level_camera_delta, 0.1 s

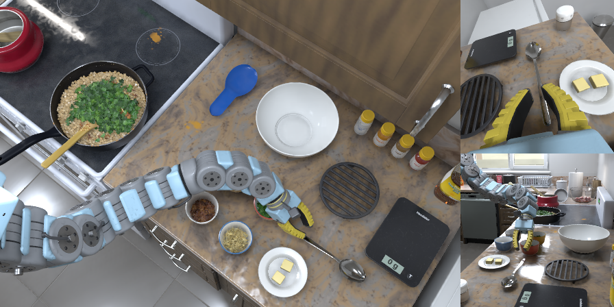R 193 1300 310, 59 69 -42, -59 0 -81, 20. Base. Camera 1375, -1 92 38, 100 1 0

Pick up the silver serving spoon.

R518520485500500500499
